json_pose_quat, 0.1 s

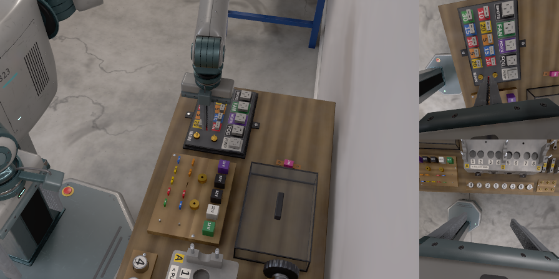R 381 -365 316, 0 0 -100, 0 -100 0, 128. L 510 190 57, 0 -1 -100, 99 11 0, 4. Camera 798 -664 1085, -20 60 -77, 95 32 0
{"right": {"position": [0.381, -0.365, 0.316], "rotation": [0.001, -1.000, 0.000, 0.001], "gripper": 0.128}, "left": {"position": [0.510, 0.190, 0.057], "rotation": [0.002, 0.668, 0.744, -0.004], "gripper": 0.004}}

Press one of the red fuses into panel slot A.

{"right": {"position": [0.382, -0.365, 0.316], "rotation": [0.000, -1.000, 0.000, 0.000]}, "left": {"position": [0.511, 0.260, 0.057], "rotation": [0.000, 0.667, 0.745, -0.003], "gripper": 0.000}}
